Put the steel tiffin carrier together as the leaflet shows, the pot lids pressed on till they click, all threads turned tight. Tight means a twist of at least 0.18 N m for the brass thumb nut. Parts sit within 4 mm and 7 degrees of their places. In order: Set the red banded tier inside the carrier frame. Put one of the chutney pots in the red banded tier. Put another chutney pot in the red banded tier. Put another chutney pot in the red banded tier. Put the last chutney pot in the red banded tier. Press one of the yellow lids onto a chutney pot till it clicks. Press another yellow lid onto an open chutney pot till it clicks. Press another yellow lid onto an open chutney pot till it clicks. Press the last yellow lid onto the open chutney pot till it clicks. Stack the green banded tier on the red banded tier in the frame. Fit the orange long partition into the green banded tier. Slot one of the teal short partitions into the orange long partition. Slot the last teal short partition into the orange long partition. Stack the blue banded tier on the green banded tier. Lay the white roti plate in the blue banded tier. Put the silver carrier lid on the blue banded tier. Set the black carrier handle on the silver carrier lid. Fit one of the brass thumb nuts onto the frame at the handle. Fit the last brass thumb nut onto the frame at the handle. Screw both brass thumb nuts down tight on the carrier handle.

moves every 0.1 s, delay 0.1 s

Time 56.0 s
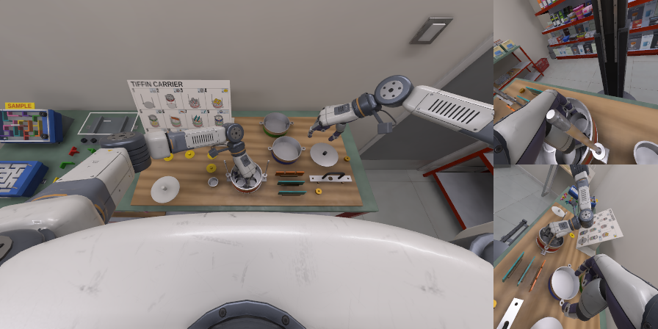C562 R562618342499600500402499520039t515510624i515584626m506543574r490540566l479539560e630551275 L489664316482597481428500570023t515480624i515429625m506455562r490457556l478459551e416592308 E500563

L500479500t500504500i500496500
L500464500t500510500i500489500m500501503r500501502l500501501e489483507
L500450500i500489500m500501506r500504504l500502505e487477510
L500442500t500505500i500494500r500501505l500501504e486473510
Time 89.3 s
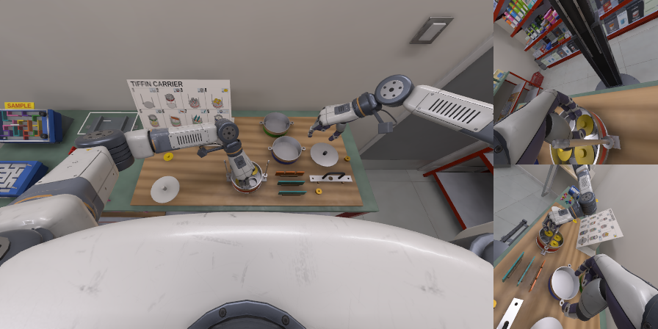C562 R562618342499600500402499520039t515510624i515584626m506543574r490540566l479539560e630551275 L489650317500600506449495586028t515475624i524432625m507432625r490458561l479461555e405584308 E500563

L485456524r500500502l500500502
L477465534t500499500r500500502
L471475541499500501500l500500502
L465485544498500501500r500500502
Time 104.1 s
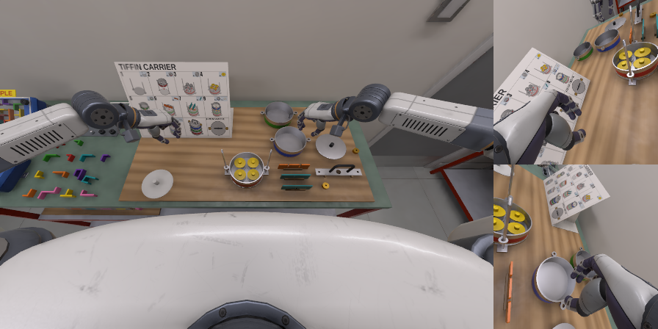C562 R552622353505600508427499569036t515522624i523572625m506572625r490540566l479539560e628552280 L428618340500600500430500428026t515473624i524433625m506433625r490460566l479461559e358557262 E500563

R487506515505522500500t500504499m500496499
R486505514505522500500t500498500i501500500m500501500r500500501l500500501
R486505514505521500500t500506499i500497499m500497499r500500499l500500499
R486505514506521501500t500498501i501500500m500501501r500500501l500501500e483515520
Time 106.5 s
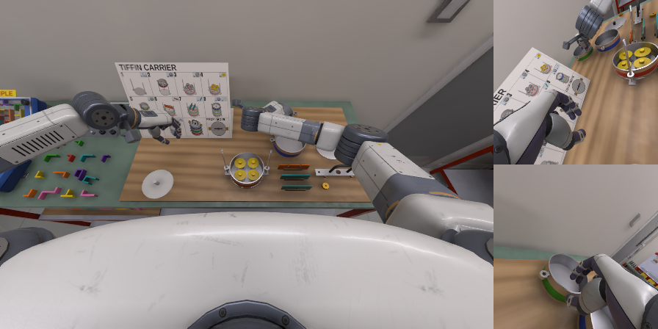C562 R524640383521593529566465566028t515526624i524569626m506569626r490540566l478539560e569589313 L428619340501600500430500428026t515473624i524433625m506433625r490460566l479461559e358557262 E500563

hold
hold
R500510499t500505500i500493500m500494500
R500521499500499500500
R500528498t500505500i500493500m500494500
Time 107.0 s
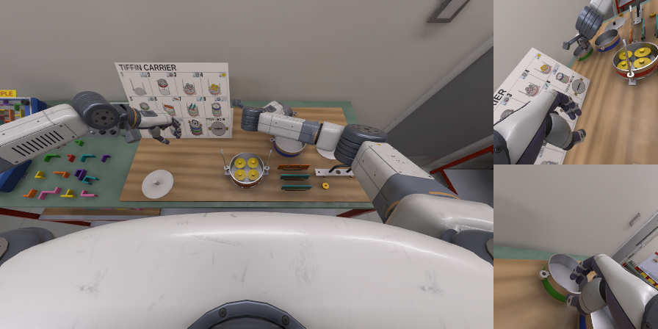C562 R524640383521593529566465566026t515527624i524567626m506567626r490540566l478539560e569589313 L428619340501600500430500428026t515473624i524433625m506433625r490460566l479461559e358557262 E500563

R500526500t500504500i500493500m500494500e494508497
R500517500t500504500i500493500m500494500
Rt500504500i500493499m500494499
Rt500505500i500493499m500494499
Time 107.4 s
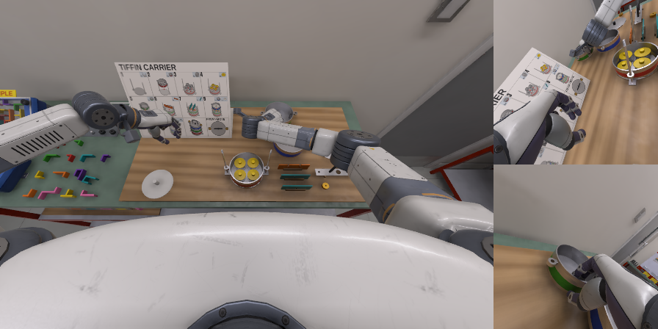C562 R524650383520593529566465567009t515533624i524556626m506558626r490540566l478539560e567592311 L428619340501600500430500428026t515473624i524433625m506433625r490460566l479461559e358557262 E500563

Rt500505500m500499500
Rt500505500
Rt501510496i498495498m500495497r500500499l501500499
Rt503530485i495485493m499484491r500500497l501500497
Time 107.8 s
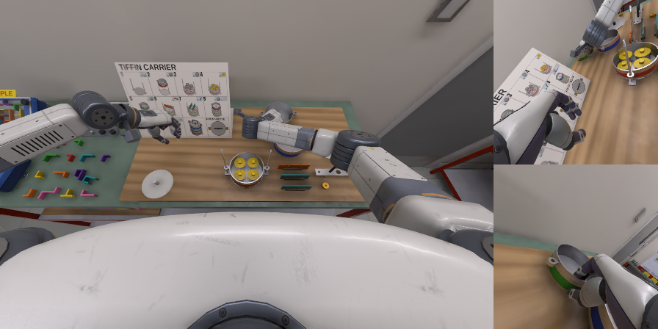C562 R524650383520593529566465567002t515537625i524552626m506556625r490540566l479539560e567592311 L428619340501600500430500428026t515473624i524433625m506433625r490460566l479461559e358557262 E500563

Rt507545470i493476486m498476485
Rt509547466i494474484m497476484r500500497l501500497
R500493500t510546467i495473484m496475484r500500497
R500483500t510545468r500500497l500500498
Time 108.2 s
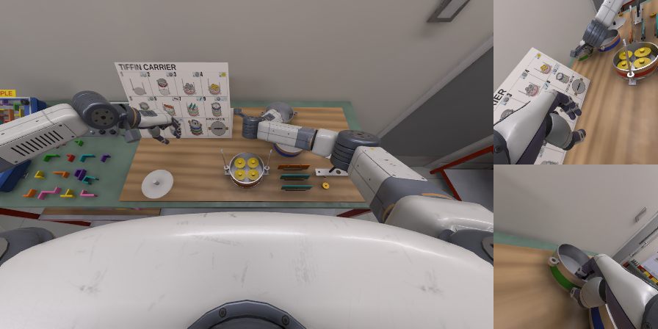C562 R524650382520594529566465567000t514541623i523551625m506554625r490540562l479539556e567592311 L428619340501600500430500428026t515473624i524433625m506433625r490460566l479461559e358557262 E500563

R499470499500497499500r500500497l500500498
R498460496498493498500r500500497l500500498
R497457493496488497500e523478506
R497461491494483497500m497475483r500501498l500501498e525477505
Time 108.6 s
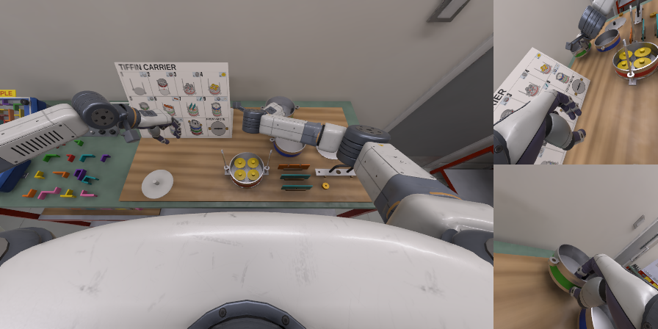C562 R523636381519594528559466573000t514540623i523551625m507553625r490540559l479539554e573587313 L428619340501600500430500428026t515473624i524433625m506433625r490460566l479461559e358557262 E500563

R497468490493481497500e526477503
R496473490492480498500e525480501
R496477490492479498500r500501499l500501499e524480500
R496480490493479498500
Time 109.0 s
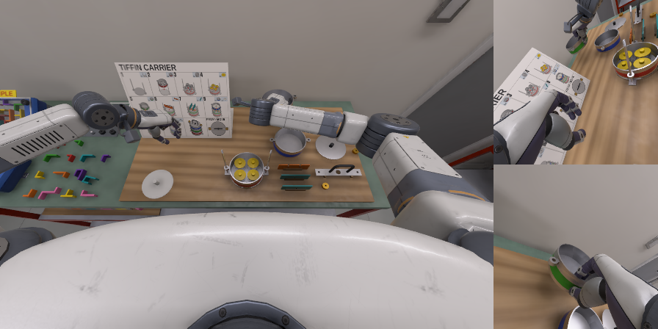C562 R522626377516596523537473589000t514540623i523551625m507553625r490541557l478541552e583579314 L428619340501600500430500428026t515473624i524433625m506433625r490460566l479461559e358557262 E500563

R496481490493480498500
R496482489493480499500r499501499l500501499
R496483490494479499500
R496485490494479499500
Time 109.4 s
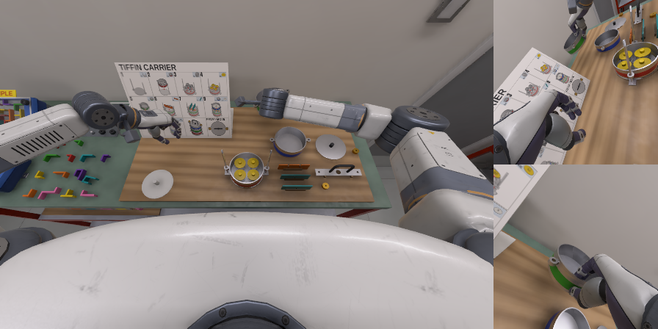C562 R520620373513598518514480597000t514540623i523551625m507553625r490542556l478542551e589574313 L428619340501600500430500428026t515473624i524433625m506433625r490460566l479461559e358557262 E500563

R496486490494479500500
R496487489494479500500e518484494
R496487490494479501500e518483494
R495488489495479501500
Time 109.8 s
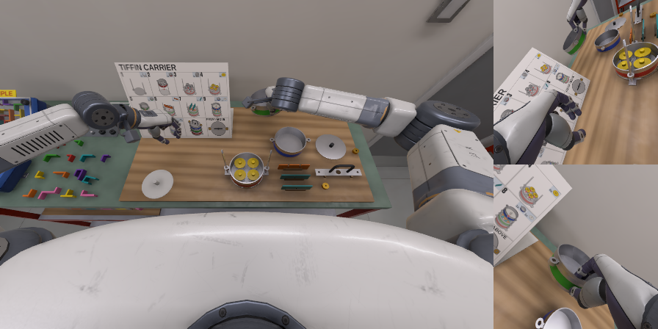C562 R518614369508599512482489598000t514540623i523551625m507553625r490542556l478542551e598567310 L428619340501600500430500428026t515473624i524433625m506433625r490460566l479461559e358557262 E500563

R496489490495479501500
R496489490495479501500
R496489490495479502500
R496490490495479502500
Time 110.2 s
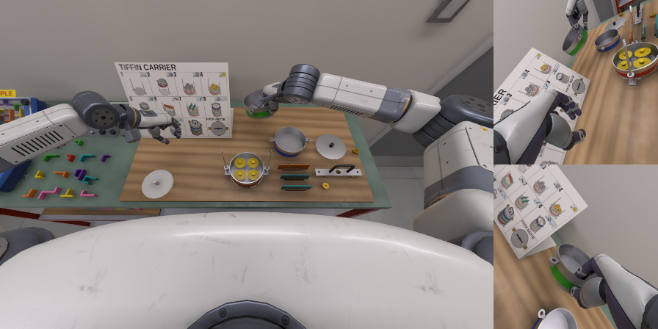C562 R517610365504600507456496590000t514540623i523551625m507553625r490542556l478542551e603563308 L428619340501600500430500428026t515473624i524433625m506433625r490460566l479461559e358557262 E500563

R496490490495479502500t511545468m497475482r500501499
R496490490496479502500
R496491489496479503500
R496492490496478503500
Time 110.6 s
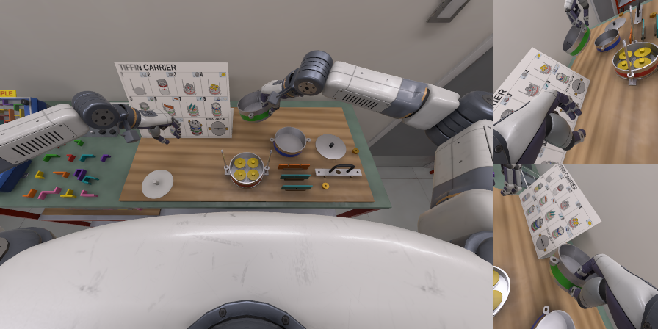C562 R515607360501600502432499574000t514540623i523551625m507553625r490543556l478542551e606560306 L428619340501600500430500428026t515473624i524433625m506433625r490460566l479461559e358557262 E500563

R496492490496479504500
R496492490497479504500e502495499
R496492490497479504500
R496493490497478504500
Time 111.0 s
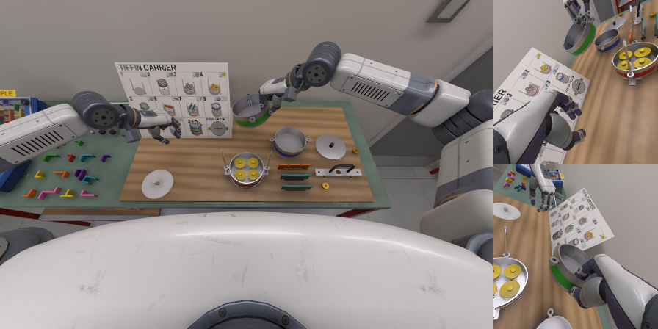C562 R513604357497600497416499555000t514540623i523551625m507553625r490543555l478542551e607559305 L428619340501600500430500428026t515473624i524433625m506433625r490460566l479461559e358557262 E500563

R496494489497478505500
R496495489497479505500
R496494490497479505500
R496494490497479505500
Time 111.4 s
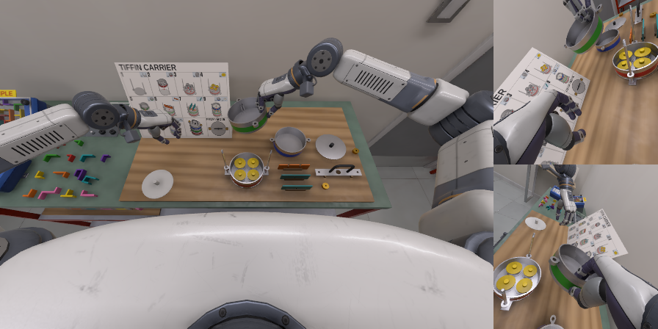C562 R511602352492599491404495526000t514540623i523551625m507553625r490543555l478542551e606560306 L428619340500600500430500428026t515473624i524433625m506433625r490460566l479461559e358557262 E500563

R496495490498479506500
R496496490498479506500
R496496490498479506500
R496496490498479506500
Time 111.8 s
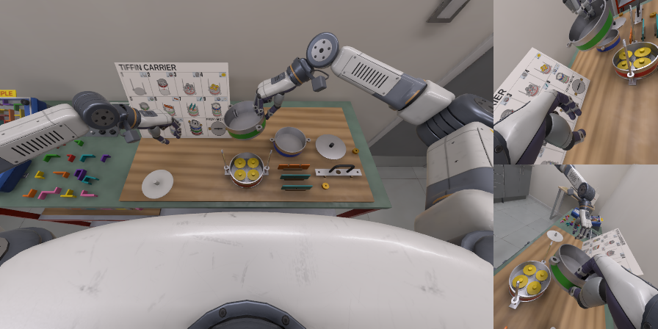C562 R510600348489598485401488498000t515540623i523551625m507553625r490543555l478542551e602564308 L428619340500600500430500428026t515473624i524433625m506433625r490460566l479461559e358557262 E500563

R495496489498479507500e488506507
R495497489499479507500e488505507
R496498489499479507500
R496499490499479507500
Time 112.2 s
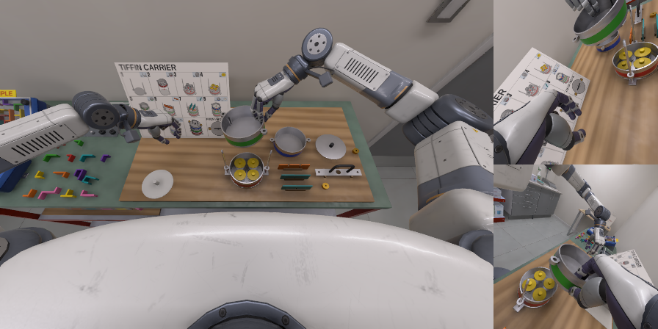C562 R508599344485597480407479471000t515540623i523551625m507553624r490543555l478542551e597566311 L428619340500600500430500428026t515473624i524433625m506433625r490460566l479461559e358557262 E500563

R496500490499480508500
R496500490499480508500
R496502490499480508500
R496504490499480508500
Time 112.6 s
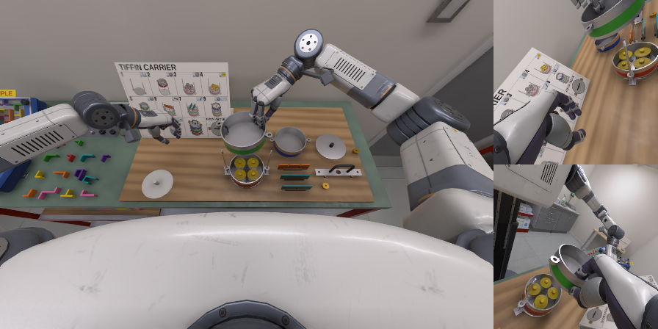C562 R506599340481595474421470447000t515540623i523551625m507553625r490543555l478542551e591570313 L428619340500600500430500428026t515473624i524433625m506433625r490460566l479461559e358557262 E500563

R496508492500483507500
R497510494500488506500e490506503
R498509496500493503500
R500505498499497501500
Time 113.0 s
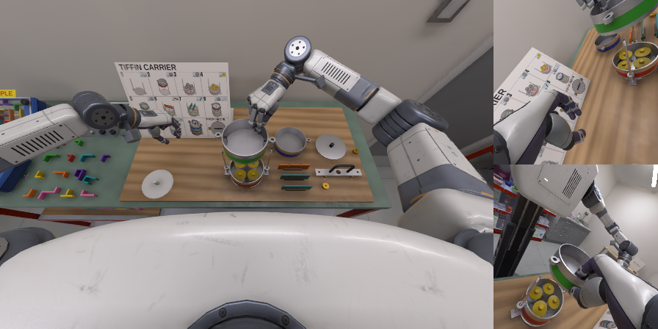C562 R505602337479593471434464434000t515540623i523551625m507553625r490543555l478542551e587572314 L428619340501600500430500428026t515473624i524433625m506433625r490460566l479461559e358557262 E500563

hold
hold
hold
R500503499501497500500
R500507499501495500500
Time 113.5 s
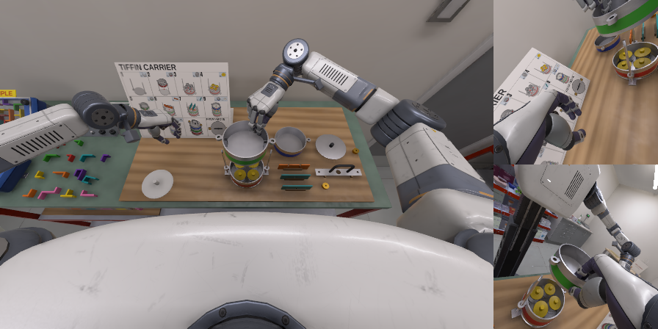C562 R505603337479593470434464434000t515540623i523551625m507553625r490543555l478542551e586572315 L428619340501600500430500428026t515473624i524433625m506433625r490460566l479461559e358557262 E500563

R499515499501494500500t511545469m498475482
R499521499501496499500
R500523499
R500520500
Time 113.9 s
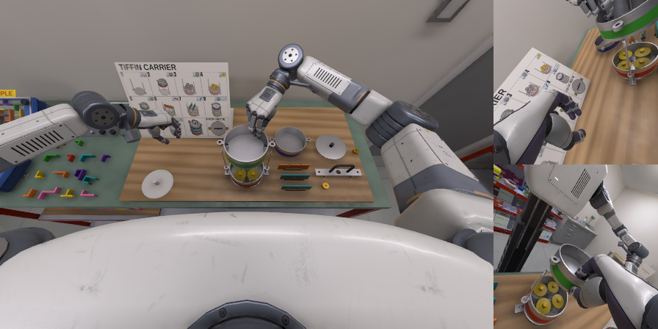C562 R505609336482594471439466429000t515540623i523551625m506552624r490543555l478542551e584575315 L428619340501600500430500428026t515473624i524433625m506433625r490460566l479461559e358557262 E500563

R500516500
R500512500
R500510500
R500509500
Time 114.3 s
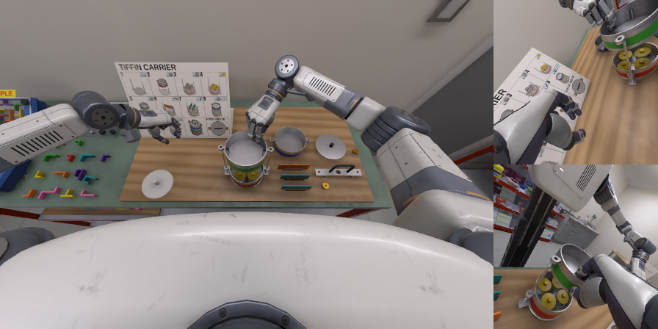C562 R505615336482594471439466429000t515540623i523551625m506552624r490543555l478542551e583577314 L428619340500600500430500428026t515473624i524433625m506433625r490460566l479461559e358557262 E500563

R500507500
Rt510545468m499477483
hold
R500500500
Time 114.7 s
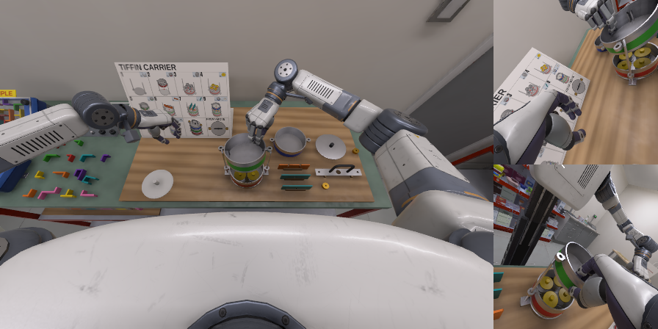C562 R505617336483594470439466429000t516540623i523551625m506552624r490543555l478542551e582578314 L428619340501600500430500428026t515473624i524433625m506433625r490460566l479461559e358557262 E500563

hold
R500496500e502495501
R500490500
R500483500
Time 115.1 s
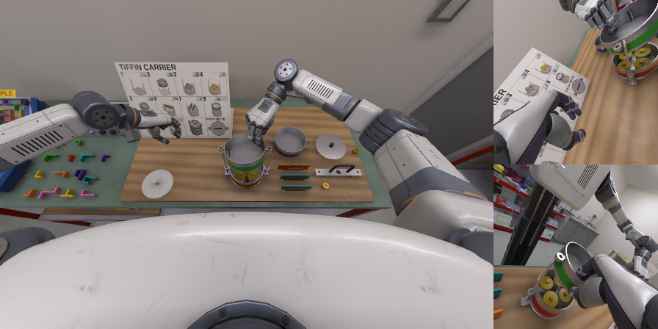C562 R505617336483594470439466429000t516540623i523551625m505552624r490543555l478542551e582578314 L428619340501600500430500428026t515473624i524433625m506433625r490460566l479461559e358557262 E500563

R500479500
R500475500
R500475500500499501500t509545469i492472483m499478484
R500477500
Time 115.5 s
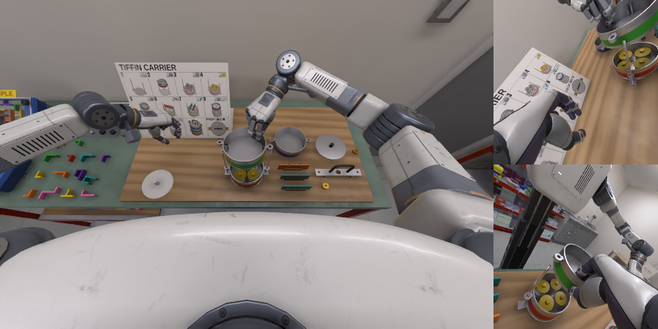C562 R505610336483594471439467429000t516540623i523552625m505552624r490543555l478542551e583575315 L428619340501600500430500428026t515473624i524433625m506433625r490460566l479461559e358557262 E500563

R500479500
R500484500
hold
hold
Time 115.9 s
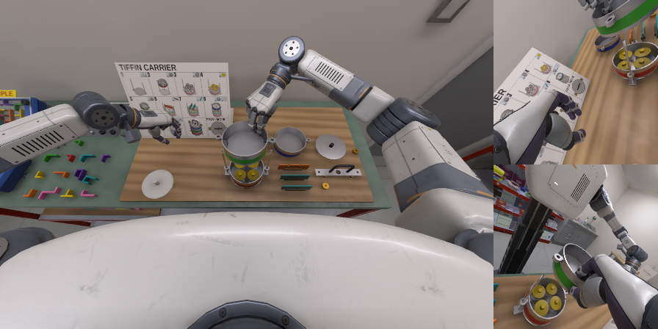C562 R505602336482594471439466428000t516540623i524551625m506552624r490543555l478542551e584572316 L428619340501600500430500428026t515473624i524433625m506433625r490460566l479461559e358557262 E500563

hold
R500502500502498501500
R499504499504495502500
R499510499506492503500e497499502
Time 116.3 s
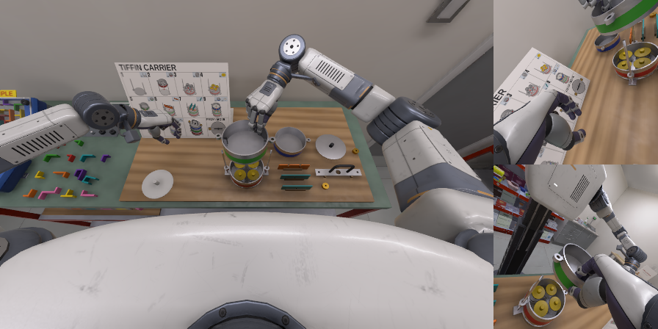C562 R505602336482594472441467427000t516540623i524551625m506552624r490543555l478542551e584572316 L428619340501600500430500428026t515473624i524433625m506433625r490460566l479461559e358557262 E500563

R499516499505492502500
R500523500504495501500
R500527500
R500525500
